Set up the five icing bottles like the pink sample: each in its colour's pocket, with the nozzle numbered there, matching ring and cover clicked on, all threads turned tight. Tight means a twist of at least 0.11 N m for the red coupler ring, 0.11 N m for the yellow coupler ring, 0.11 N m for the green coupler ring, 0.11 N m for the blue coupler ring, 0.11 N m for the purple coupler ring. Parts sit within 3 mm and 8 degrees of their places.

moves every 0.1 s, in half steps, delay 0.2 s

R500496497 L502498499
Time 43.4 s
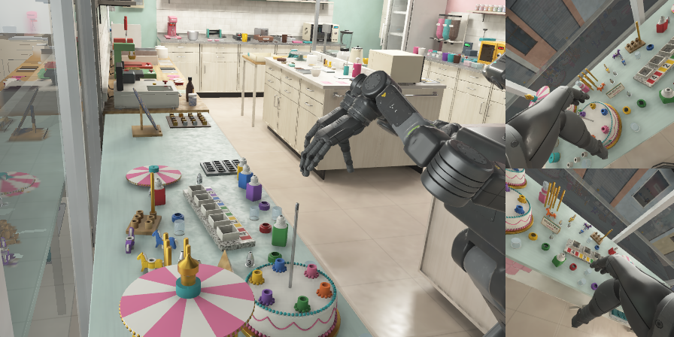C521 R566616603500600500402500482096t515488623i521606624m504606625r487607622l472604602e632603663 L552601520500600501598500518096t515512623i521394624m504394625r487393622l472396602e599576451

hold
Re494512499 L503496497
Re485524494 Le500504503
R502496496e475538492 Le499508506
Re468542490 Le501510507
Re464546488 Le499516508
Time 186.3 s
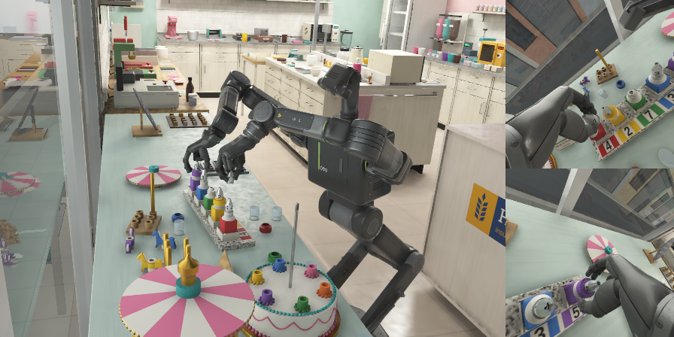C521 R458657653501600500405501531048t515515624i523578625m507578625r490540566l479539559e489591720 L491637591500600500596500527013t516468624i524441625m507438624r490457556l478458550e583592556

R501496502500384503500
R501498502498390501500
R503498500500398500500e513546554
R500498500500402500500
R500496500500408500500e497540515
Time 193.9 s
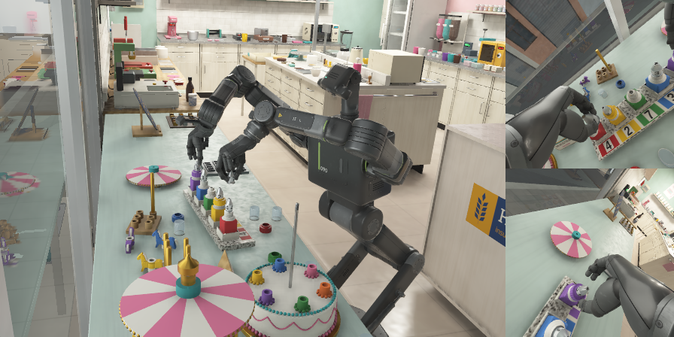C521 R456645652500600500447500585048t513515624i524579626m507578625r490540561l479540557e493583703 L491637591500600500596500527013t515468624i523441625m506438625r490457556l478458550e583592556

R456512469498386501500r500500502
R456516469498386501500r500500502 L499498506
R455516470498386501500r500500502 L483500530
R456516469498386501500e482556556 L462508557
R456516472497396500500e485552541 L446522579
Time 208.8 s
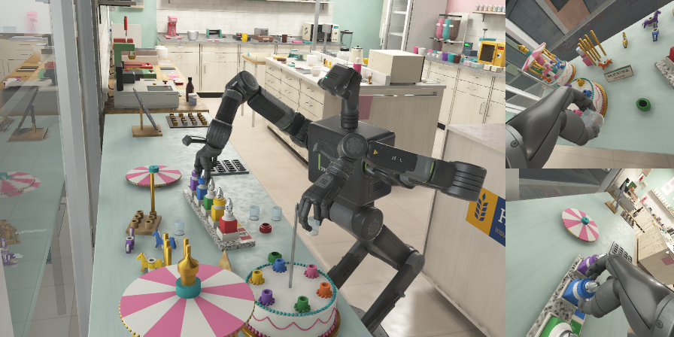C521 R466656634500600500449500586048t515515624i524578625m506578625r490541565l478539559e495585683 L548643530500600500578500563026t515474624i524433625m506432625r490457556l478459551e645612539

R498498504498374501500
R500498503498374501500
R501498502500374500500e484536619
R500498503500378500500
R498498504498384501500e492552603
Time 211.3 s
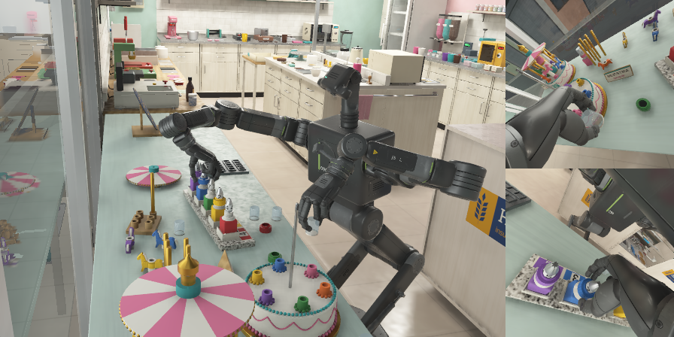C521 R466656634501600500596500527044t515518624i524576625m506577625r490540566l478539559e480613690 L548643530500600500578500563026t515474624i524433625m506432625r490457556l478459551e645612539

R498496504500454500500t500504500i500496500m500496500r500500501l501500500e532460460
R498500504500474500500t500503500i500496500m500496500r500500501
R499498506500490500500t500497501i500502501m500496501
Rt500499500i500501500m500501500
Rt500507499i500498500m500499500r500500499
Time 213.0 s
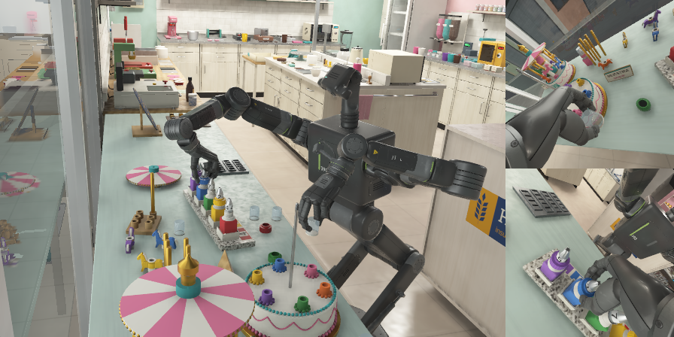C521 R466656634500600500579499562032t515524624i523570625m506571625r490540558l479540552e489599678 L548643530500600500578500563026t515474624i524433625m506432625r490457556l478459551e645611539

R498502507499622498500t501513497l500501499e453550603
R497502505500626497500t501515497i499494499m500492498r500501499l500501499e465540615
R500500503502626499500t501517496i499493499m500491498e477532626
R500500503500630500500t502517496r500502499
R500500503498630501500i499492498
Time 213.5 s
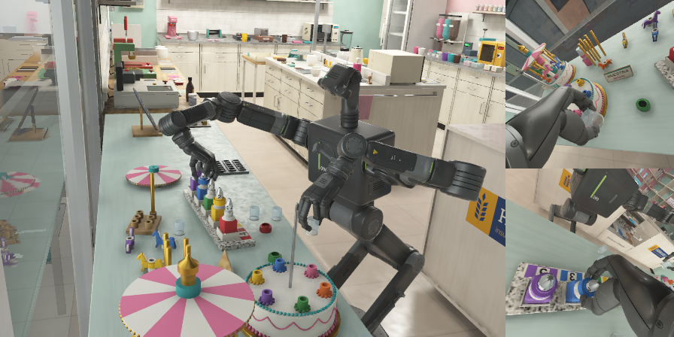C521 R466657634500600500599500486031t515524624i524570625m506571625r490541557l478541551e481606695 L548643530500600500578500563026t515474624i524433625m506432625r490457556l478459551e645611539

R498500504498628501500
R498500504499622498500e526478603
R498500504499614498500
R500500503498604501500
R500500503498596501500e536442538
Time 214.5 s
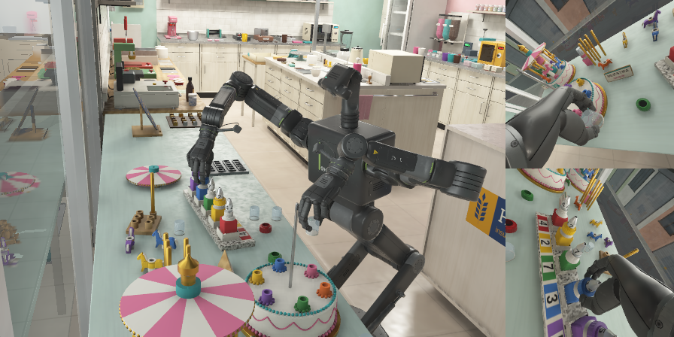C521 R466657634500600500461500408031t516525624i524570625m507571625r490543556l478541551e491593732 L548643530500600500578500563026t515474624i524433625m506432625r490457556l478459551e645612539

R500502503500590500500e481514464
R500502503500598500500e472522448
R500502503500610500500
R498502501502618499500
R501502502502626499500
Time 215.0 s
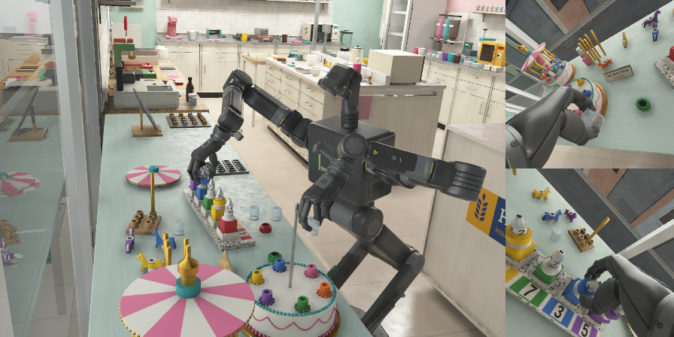C521 R466657634500600500409500459031t516524624i524570625m507571625r490543556l478541551e490590724 L548643530500600500578500563026t515474624i524433625m506432625r490457556l478459551e645612539

R501502502502626499500
R501504502502628499500e514494382
R500504503502626499500
R503502503502628499500e515512402
R503504503500628497500
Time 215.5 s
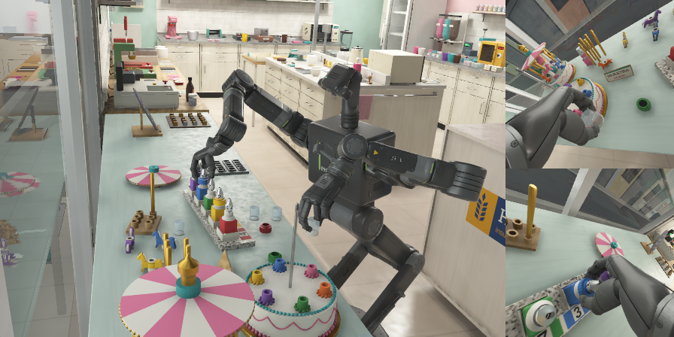C521 R466657634500600500419500559031t515524624i524570625m506571625r490543556l478541551e491586697 L548643530500600500578500563026t515474624i524433625m506432625r490457556l478459551e645612539

R503502503500628497500e504532429
R503502503500622497500t502514497i499494499m500493498
R503502503500588497500t501506499i500498500m500497499e499526464
R503502503500546497500t500499500i500501500m500501500
R503502503499516498500t500499500i500501500
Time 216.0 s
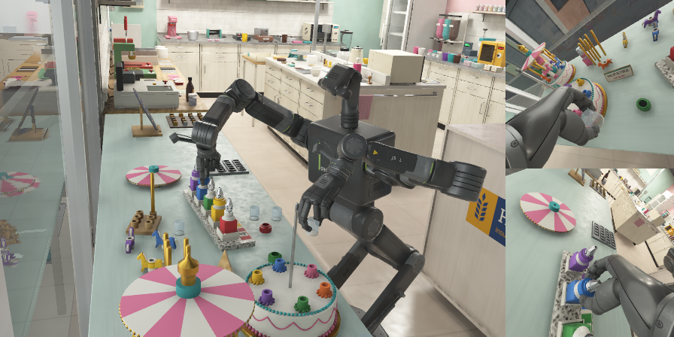C521 R466657634499600500510500599032t516524624i524570625m506571625r490543556l478541551e493592679 L548643530500600500578500563026t515474624i524433625m506432625r490457556l478459551e645612539

Rt500499500i500502500m500502500
Rt500499500i500503500m500503500
Rt500495500i500505500m500505500r500500501l500500501
Rt500494500i500505500m500505500r500500503l500499503
Rt500495500i500504500r500499503
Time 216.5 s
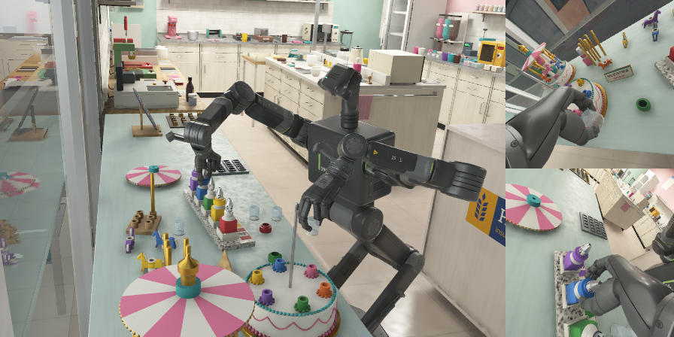C521 R466657634500600500523500597038t515520624i524573625m506574625r490543556l478541551e492593677 L548643530500600500578500563026t515474624i524433625m506432625r490457556l478459551e645612539

R503498503500496500500t500498500r500498507l501498505
R503496503500462500500l500500503e508482504
R501496502500416500500r499500504l500500503
R501496502500386500500r500500502l500500502
R501498504500374500500r500500502e506460557
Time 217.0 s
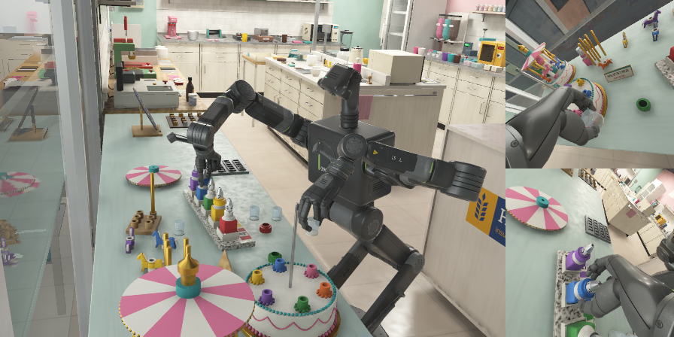C521 R466657634500600500507500600048t515515624i524578625m507578625r490540564l478540556e493592677 L548643530500600500578500563026t515474624i524433625m506432625r490457556l478459551e645612539

R498496504498374501500l500500501
R500496503500374500500l500500501e487486591
R500498503500374500500
R500498503500374500500
R500498503497376500500
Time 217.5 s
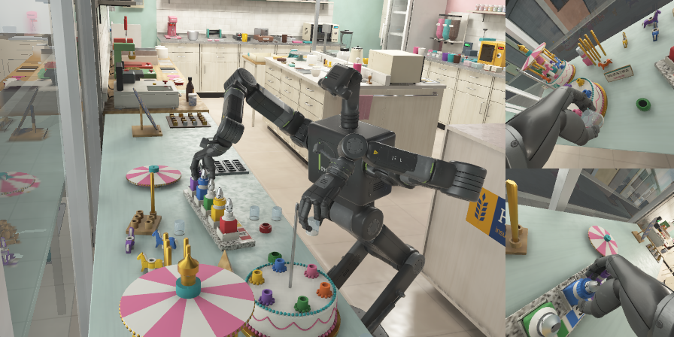C521 R466657634500600501416500554048t515515624i524578625m507578625r490541566l478540559e493584692 L548643530500600500578500563026t515474624i524433625m506432625r490457556l478459551e645612539

R501496504497376500500l501499501e484538625
R501498504498380501500
R500498503498386501500 Li498506499m501507497
R500500503500394500500e492556579
R497498503500404500500
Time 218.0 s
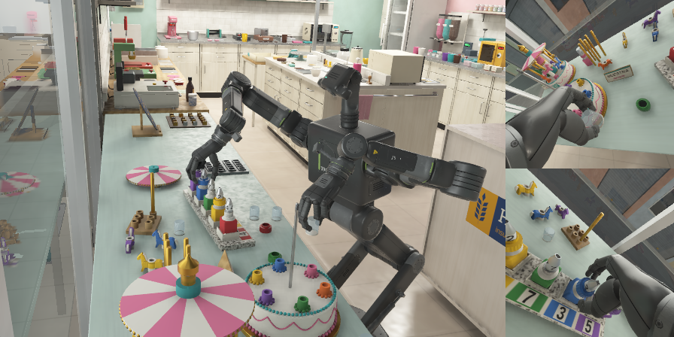C521 R466657634500600500411500454048t515515624i524578625m507578625r490541566l479539560e489591721 L548643530500600500578500563026t515474624i524433625m506432625r490457556l478459551e645612539

R498498501499410498500
R498500501499412498500e481568521
R498500504497410500500e475582508
R499500506498408501500
R500500503500406500500
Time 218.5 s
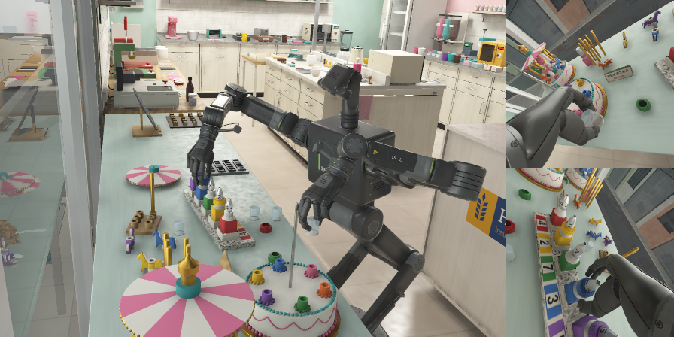C521 R466657634500600500473500404048t515515624i524578625m507578625r490540566l479539560e486605734 L548643530500600500578500563027t515474624i523433625m507432624r490457556l478459551e645612539

R501496502500398500500
R503498500500390500500
R503498500498382501500e478514404
R503500500498376501500
R503498500498374501500
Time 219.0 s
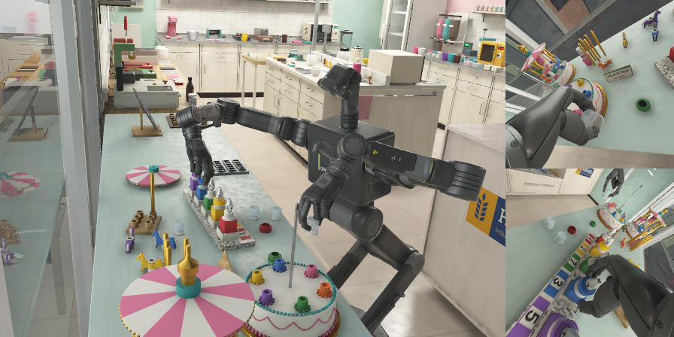C521 R466657634500600501555500416048t515515624i524578625m507578625r490540566l479539560e480617725 L548643530500600500578500563027t515474624i523433625m507432624r490457556l478459551e645612539

R503502500500384500500e499502379
R501500502500408500500
R503498503501426502500
R503498503500432503500t500501500m500499500e516468440
R501498502500434503500t500503500i500499500e526432440
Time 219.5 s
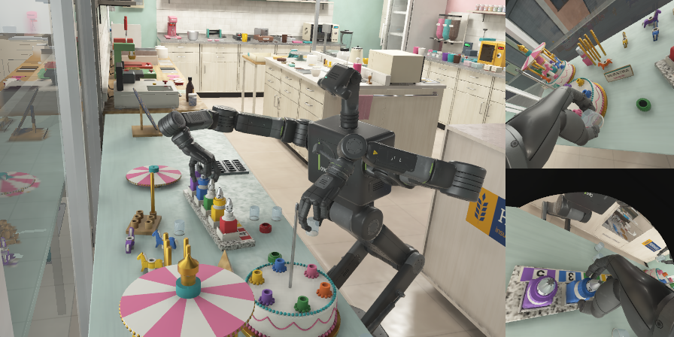C521 R466657634501600499600499495048t515515624i524578625m507578625r490540566l479539560e478619699 L548644530500600500578500563027t515474624i523433625m507432624r490457556l478459551e645612539

R498496501500434503500t500501500i500500501e537412435 Le499502498
R500498503501434502500t500503500i500499500m500499500e543422436
R500496503500436503500t501509499i499496500m500496499r500500498l500501498e542434444
R501500504500452500500t500505500i500495500m500496500r500499500l500501500e528464459
R500498503500472500500t500504500i500495500m500496500
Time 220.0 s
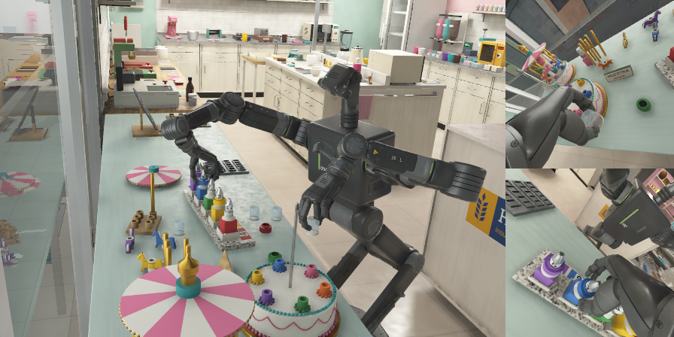C521 R466657634500600500587500549044t515518624i524577625m506577625r490540566l479539560e485604684 L548643530500600500578500563027t515474624i523433625m507432624r490457556l478459551e645612539

R500500503500488500500t499497500i500495500m500496501r500500501l500500501
Ri500495500m500496500
Ri500495500m500495500
Rt500504500i500499500m500499500
Rt501512499i499497499m500497499r500500498l500500498
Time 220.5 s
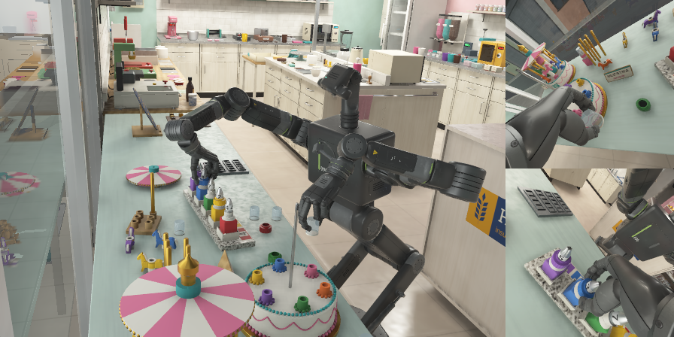C521 R466657634500600500577500564036t515519624i524569626m506570625r490540566l479539560e488600679 L548643530500600500578500563027t515474624i523433625m507432624r490457556l478459551e645612539

R500500503500526500500t501519496i499493498m500494497r500500497
R500500503500572500500t501518496i499491498m499492497r500500497l501500497e470536548
R499502506500610500500t501518496i499489498m499490497r500500497e454550582
R498500507499624498500t501516497i499490498r500500497l501501498
R498500504499626498500t502517496r500500497l500500498e471528619
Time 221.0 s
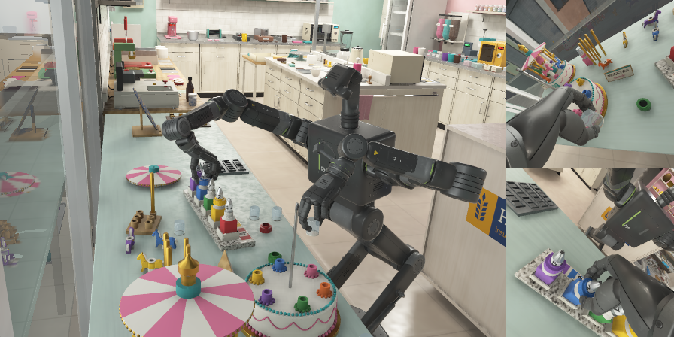C521 R466657634500600500592500539032t515523624i524569625m506570625r490540563l479540557e486602682 L549644530500600500578500563027t515474624i523433625m507432624r490457556l478459551e645612539

R500500503500626500500t503518496m500490497r500500497l500500498e478534630
R500500503500628500500r500500497l500500498
R498500504500628500500l500501498
R498500504498626501500
R498500504498618501500r499501498l500501498e529470595
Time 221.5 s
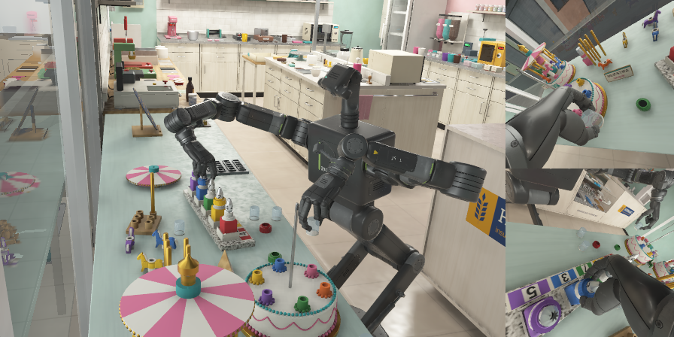C521 R466657634500600501579501438031t514523624i524568625m506570625r491540559l479540554e480610710 L548643530500600500578500563027t515474624i523433625m507432624r490457556l478459551e645612539

R500500503498608501500
R500500503498598501500
R500500503498592501500i498490497r500502499l500501499e534440529
R501500504500584500500 Li500506498m499506498
R501500504500580500500
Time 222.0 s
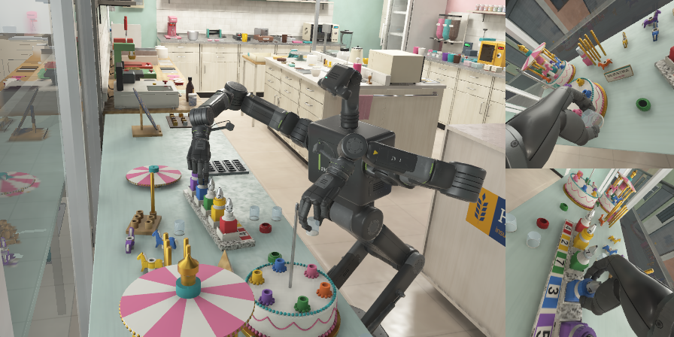C521 R466657634500600500496500400031t515523624i524568625m506570625r490541556l478541551e486603731 L548643530500600500578500563027t515474624i523433625m507432624r490457556l478459551e645612539

R503502503500578500500t502516496i499492498m500492498r500501500e519456482
R501502502500578500500t502518495i499491497m499491497e503482479
R500502503502588499500t502517496i499492498e485510469
R500500503502598499500t502518496i498490498e478514451
R500500503502610499500
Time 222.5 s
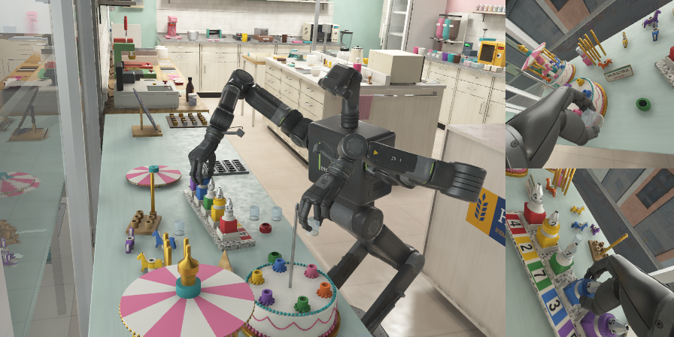C521 R466658634500600500435500424031t515523624i524568625m506569625r490543556l478542551e491591730 L548643530500600500578500563026t515474624i524433625m506432625r490457556l478459551e644612539

R501502502500618500500
R501502502502626499500e510460377
R503502503502628499500
R503502503502628499500e515486376
R503502503502626499500
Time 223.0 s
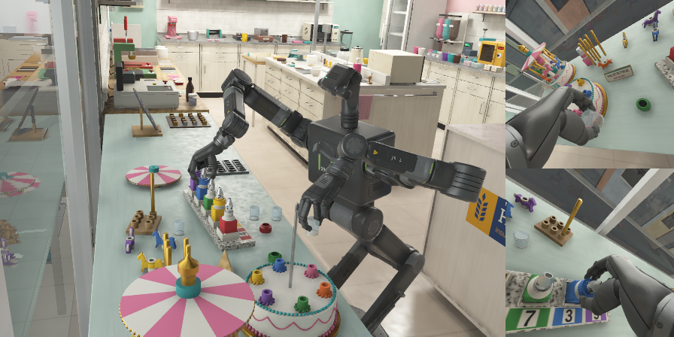C521 R466658634500600499401500511031t515522624i523568625m506569625r490543556l478542551e490588711 L548643530500600500578500563026t515474624i524433625m506432625r490457556l478459551e644612539

R503502503502626499500e513512399
R501502504502628499500e513518406
R503502503502620499500
R503502503500606497500
R504502505500588497500
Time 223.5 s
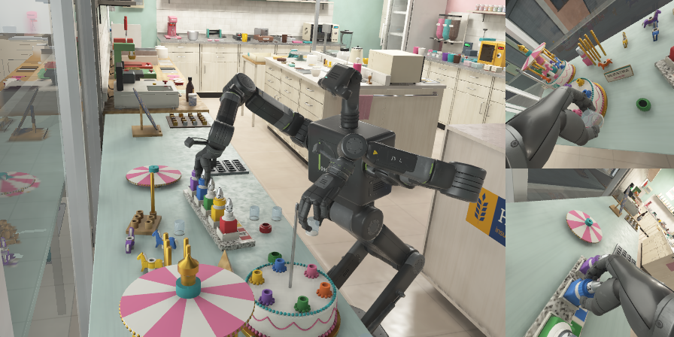C521 R466658634499600500463500593031t513522624i523567625m506569625r490543556l478542551e493587685 L548643530500600500578500563026t515474624i524433625m506432625r490457556l478459551e644612539

R505502503500570497500t507519496i499493498m500490497e504516473
R507500502499550498500t512519496e512498474
R506500501499528498500
Rt516519496m499489497
R504500502
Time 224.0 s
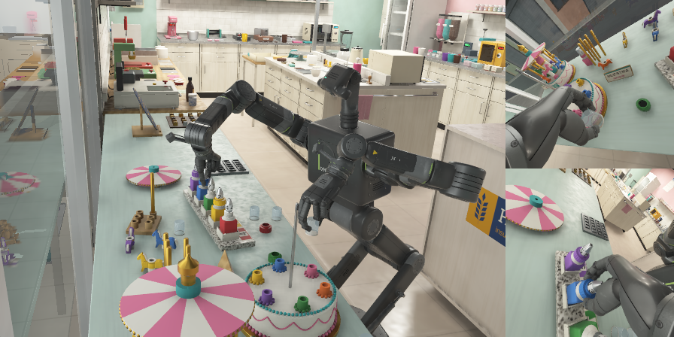C521 R466658634499600501523500597029t506523623i525565625m507570625r490543556l478542551e493592676 L548643530500600500578500563026t515474624i524433625m506432625r490457556l478459551e645612539

Rt518519495
Rt514514498i498495499m499491498
R504498502t504505500i499498500m500497499
Rt499499500i500501500m500501500
Rt499499500
R503494500499496498500t500499500i500502500m500502500
R501476502499468498500t501498500i500502500m500502500
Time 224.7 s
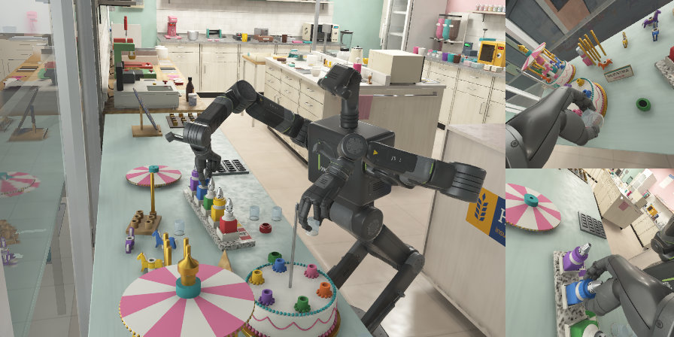C521 R466658634500600501525499597032t506522624i525567625m506571626r490543556l478542551e494592675 L548643530500600500578500563026t515474624i524433625m506432625r490457556l478459551e645612539

R501454502497434500500t502495500i500508500m500505500r500499501l500499501e518458516
R503432503498406501500t505492501i499513500m500508500r500499502l501497503e526438535
R507424502498392501500t506500501i499505500m500500499r500498506l501497504e529434551
R526430494500390500500t506498500i499504500m500502499r500499504l501499505e528440560
R550448485500390500500i499501500m500501500l500500503e524450561
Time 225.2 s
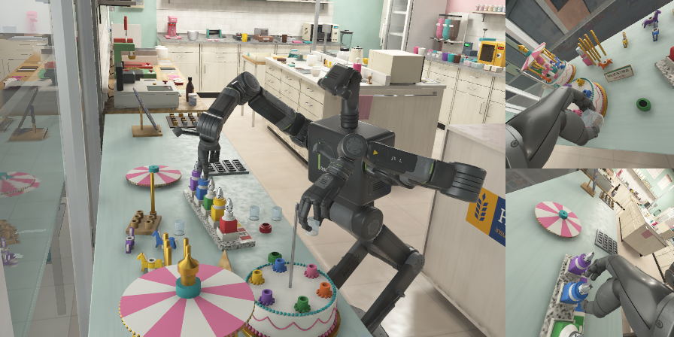C521 R466648634500600500478500598048t509515624i525578625m506578626r490542558l478540553e497585679 L548643530500600500578500563026t515474624i524433625m506432625r490457556l478459551e645612539

R566472477500388500500t502498500i499501500r500498503l500499503e517462561
R572496474500388500500t501500500r500498503l500500502e505478563
R575520475500386500500r500499503e491496562
R573534476500386500500l501500502e480512558
R572548477499386498500t501500500r500501501e471524555
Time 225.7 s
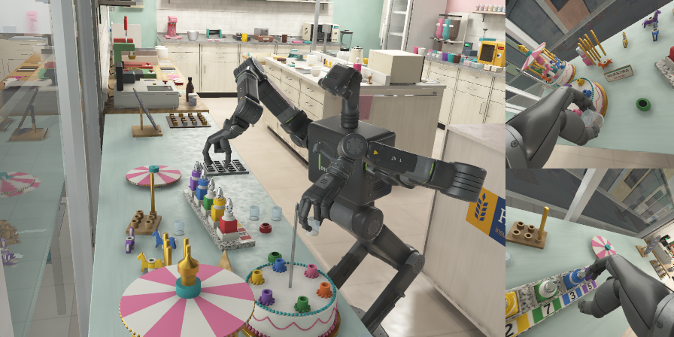C521 R480641629500600501407500538049t514515624i524579625m507579625r490539564l478539558e502574694 L548643530500600500578500563026t515474624i524433625m506432625r490457556l478459551e645612539

R573556476499386498500t501501500m500499500r500501501l500500501e464536551
R575560477499384498500r500501501e459548544
R575560477499384498500e458556537
R573558476499386498500e458560527
R569560477499392498500e460560515
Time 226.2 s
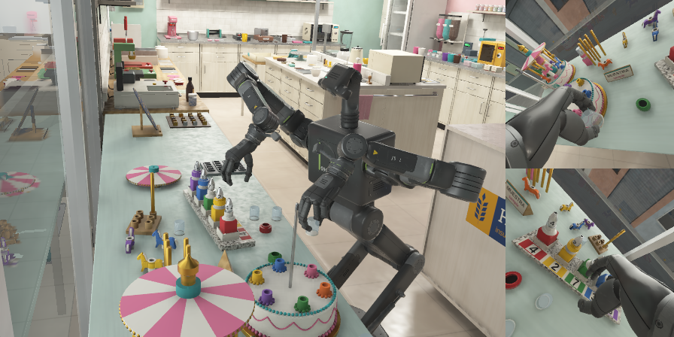C521 R498653622499600501417500444048t515516624i523579625m506578625r490540566l479539560e495580707 L548643530500600500578500563026t515474624i524433625m506432625r490457556l478459551e644612539

R551556484499418498500e467552501
R535552489499444498500e475540495
R516532494499472498500
R506514501
hold
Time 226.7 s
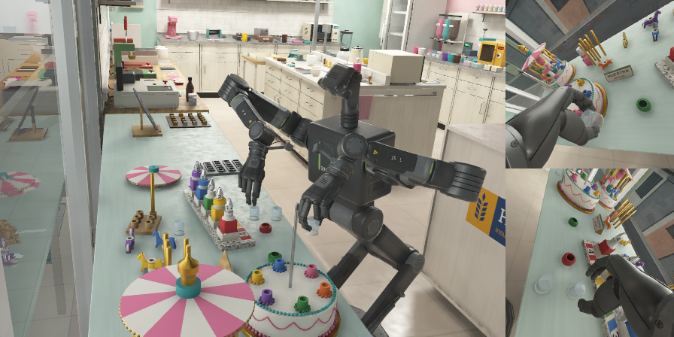C521 R511667617499600500476500403047t515516624i523579625m506578625r490540566l478539560e487592709 L548643530500600500578500563026t515474624i524433625m506432625r490457556l478459551e645612539

hold
hold
R497514503t500501500m500499500
R497530503t500505500i500497500m500497500r500500499l500500499
R498540504t500502500i500498500r499500500l501500500
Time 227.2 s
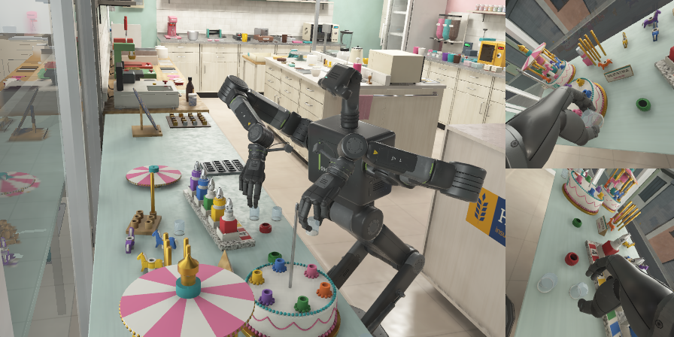C521 R512668617500600500477500403047t515516624i523579625m506578625r490540566l478539560e486593709 L548643530500600500578500563026t515474624i524433625m506432625r490457556l478459551e645612539

R500538503t500504500i500495500m500495500
R500530503t500504500i500495500m500495500r500500501
R501518502i500495500m500495500
R501506502t500504500i500495500m500495500
Rt500504500i500495500m500495500
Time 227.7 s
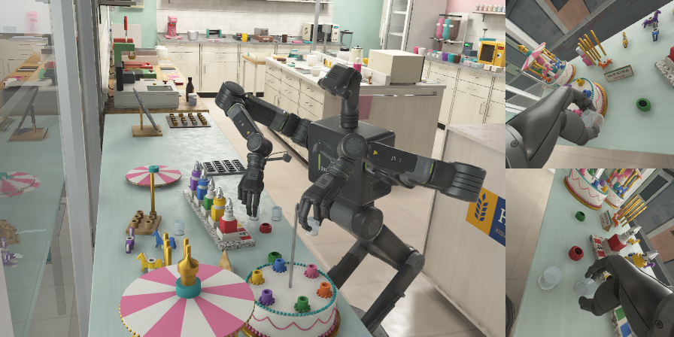C521 R511677617500600500477500403036t515521624i523573625m506572625r490540566l479539560e483599707 L548643530500600500578500563026t515474624i524433625m506432625r490457556l478459551e645612539

Rt500504500i500495500m500495500
Rt500499500i500495500m500494500
Rt500504499i500499499m500498499
R500494503t501511498i500498499m500497498r500500497l500500498
R497474503t501517496i499496498m500496497l500500497
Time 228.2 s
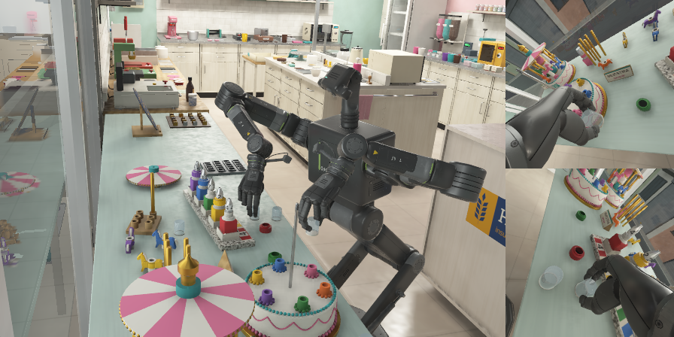C521 R511677617500600500477500403029t515522625i524566626m506565626r490540566l479539560e483599706 L548643530500600500578500563026t515474624i524433625m506432625r490457556l478459551e645612539

R492446496i499494499m499494498r500500497e516466513
R476418483500502500500i499493499m499492498r500500497l501501497e523454512
R462404469500504500500r500500497e522456508
R448396460500506500500i499492498m500492497r500500497l501501498e519466498
R444396458500506500500r500500497l500500498e515474490
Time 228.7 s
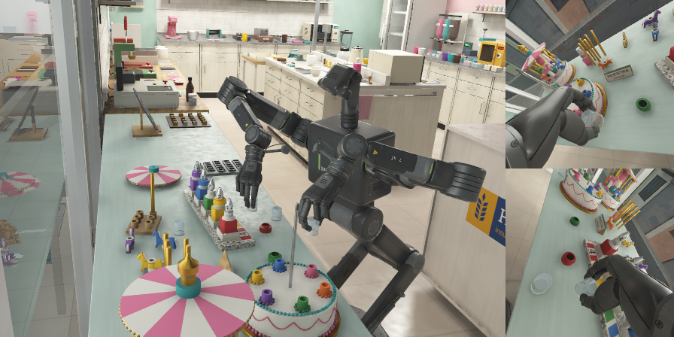C521 R508666615500600500476500403026t515526624i524568625m506566626r490540562l479540556e486594708 L548643530500600500578500563026t515474624i524433625m506432625r490457556l478459551e645612539

R443396456500506500500e513478484
R443400456499506498500r500501497l500500498e510484474
R435418450497508500500e507490461
R433446447498508501500
R439480454500508500500m500493498r499501499l500501499
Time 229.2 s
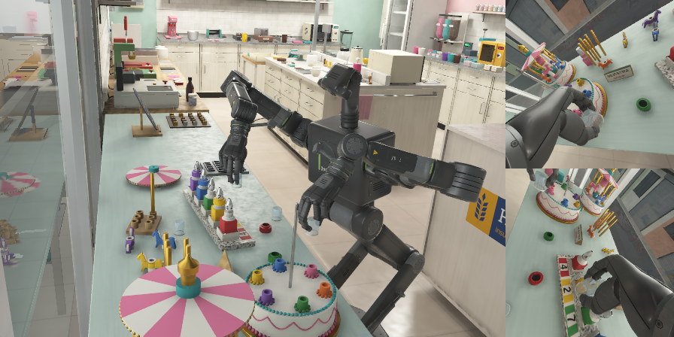C521 R494641603500600500471500404026t515526624i524567625m506566625r490541558l479540553e489588705 L548643530500600500578500563026t515474624i524433625m506432625r490457556l478459551e645612539

R457504470
R479510487
Rm500493497r500502499l500501499
R501498504
hold
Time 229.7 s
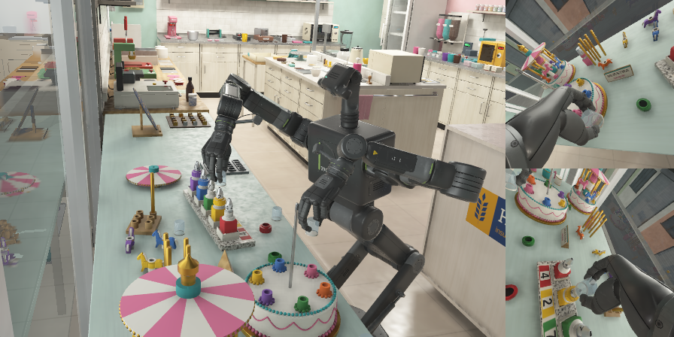C521 R483638594501600500467501406026t515526624i524567625m506566626r490542556l478541551e489590696 L548643530500600500578500563026t515474624i524433625m506432625r490457556l478459551e645612539

hold
R497510503t501521494i499490497m500490496l500500501
R495522504t502527491i498487496m500487495
R497534505
R500538503t502528491i498486496m499486495l501500500e497506497
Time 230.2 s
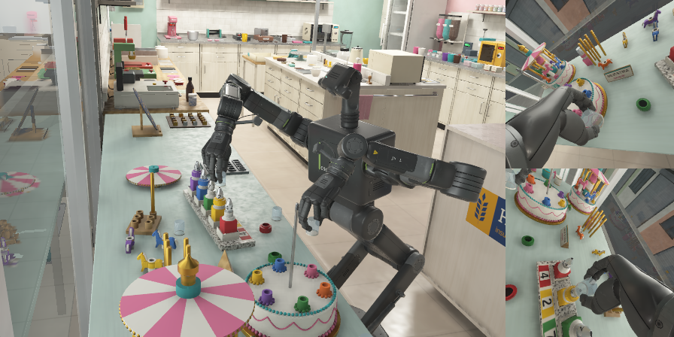C521 R483640594500600500467500406025t515526624i524567625m506566625r490543556l478542551e489590696 L548643530500600500578500563026t515474624i524433625m506432625r490457556l478459551e645612539

R501534502e499504496
R501526502
R501520504
R501518504
R500518503
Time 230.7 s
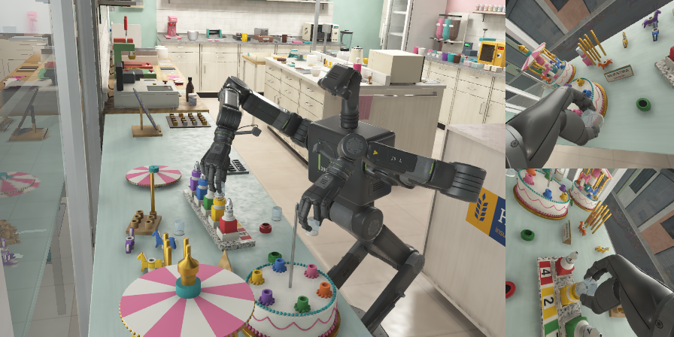C521 R482648594500600500467500406025t515526624i524567625m506566626r490543556l478542551e488592696 L548643530500600500578500563026t515474624i524433625m506432625r490457556l478459551e645612539

R500518503
R501520504
R500526503
R498532504
R498536504503500500500
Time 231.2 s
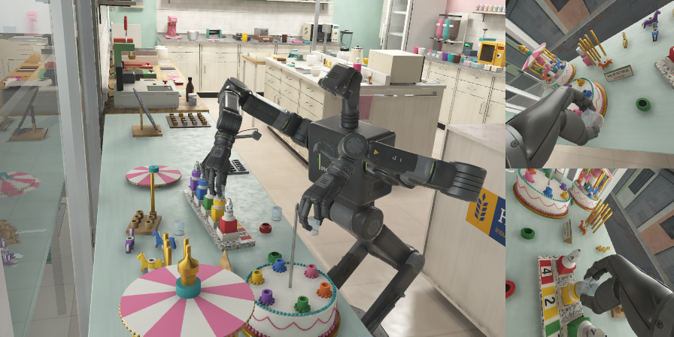C521 R483650594500600499467499406024t515526624i524566625m506565625r490543556l478542551e487593696 L549643530500600500578500563026t515474624i524433625m506432625r490457556l478459551e645612539

R498536504
R498532504
R498520504
R498508504
R498498504
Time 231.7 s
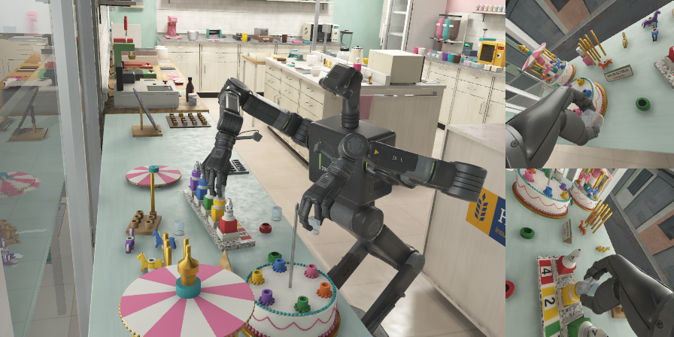C521 R483651594499600498467498406024t515526624i524566625m506565625r490543556l478542551e487594696 L549643530500600500578500563026t515474624i524433625m506432625r490457556l478459551e644612539

R498490504
R498484504
R501480504
R501482504
hold
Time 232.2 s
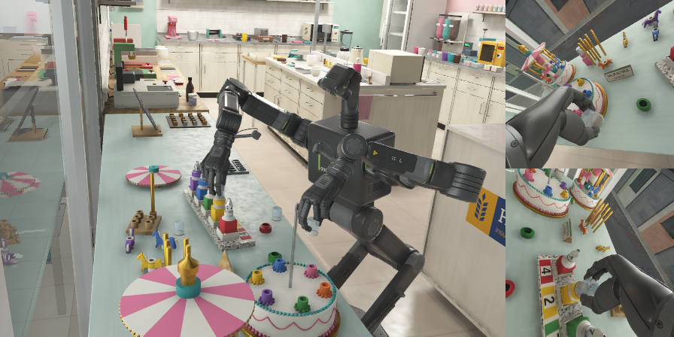C521 R482649594500600500467500406025t515526624i524566625m506565625r490543556l478542551e487594696 L548643530500600500578500563026t515474624i524433625m506432625r490457556l478459551e644612539

hold
hold
R500510503e502498496
R503520503t502521493i498490497m500489495
R503520503t501507498i499496499m500496498
Rt500499500i500501500m500501500
